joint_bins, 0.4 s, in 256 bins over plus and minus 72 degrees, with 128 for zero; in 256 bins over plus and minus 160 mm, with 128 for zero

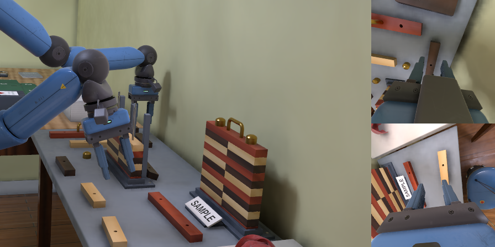R joints 30 0 132 0 -113 -116, 402 -398 143, 28 -16 -95, -96 5 -29, 44. L joints 9 46 49 0 -95 81, 679 310 75, 0 0 -100, 100 0 0, 44. Torso joints 669. Base. Camera 85 -1489 520, 38 90 -23, 93 -37 9

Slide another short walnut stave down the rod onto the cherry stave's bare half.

128 128 128 128 128 128 120 128 129 116 128 139 128 118 128 128 128 128
